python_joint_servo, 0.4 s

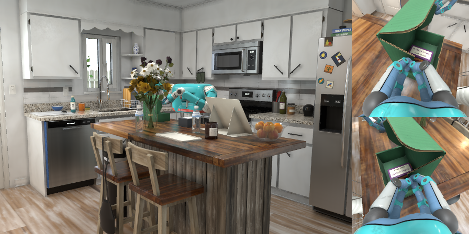R joints 85 85 -86 122 -62 21 -69, 464 -183 1110, 40 74 -55, 44 -68 -59, 0, tips 0 0 121, 8 0 123, 0 7 124, -7 0 124. L joints 51 42 -31 111 -101 62 -53, 483 54 1109, 28 -80 -53, -54 -59 60, 0, tips 0 0 121, 6 0 125, 0 -6 124, -6 0 123. Torso joints 489. Base. Camera 2506 2228 1340, -71 -70 -12, -70 71 0
right.servo_j([1.481, 1.490, -1.504, 2.135, -1.078, 0.361, -1.213])
right.gripper.move(0.000)
right.move_thumb(0.000, 0.000, 0.121)
right.move_index(0.008, 0.000, 0.123)
right.move_middle(0.000, 0.007, 0.124)
right.move_ring(-0.007, 0.000, 0.124)
left.servo_j([0.898, 0.726, -0.549, 1.944, -1.754, 1.083, -0.920])
left.gripper.move(0.000)
left.move_thumb(0.000, 0.000, 0.121)
left.move_index(0.006, 0.000, 0.125)
left.move_middle(0.000, -0.006, 0.124)
left.move_ring(-0.006, 0.000, 0.123)
torso.move(0.489)
base.move(0.000, 0.000, 0.000)

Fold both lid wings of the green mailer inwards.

right.servo_j([1.439, 1.511, -1.461, 2.121, -1.018, 0.388, -1.287])
right.move_thumb(0.000, -0.001, 0.119)
right.move_index(-0.001, 0.000, 0.115)
right.move_middle(0.000, -0.004, 0.115)
right.move_ring(0.004, 0.000, 0.115)
left.servo_j([0.886, 0.746, -0.532, 1.936, -1.723, 1.085, -0.952])
left.move_thumb(0.000, -0.009, 0.110)
left.move_index(-0.021, 0.000, 0.099)
left.move_middle(0.000, 0.019, 0.100)
left.move_ring(0.018, 0.000, 0.100)
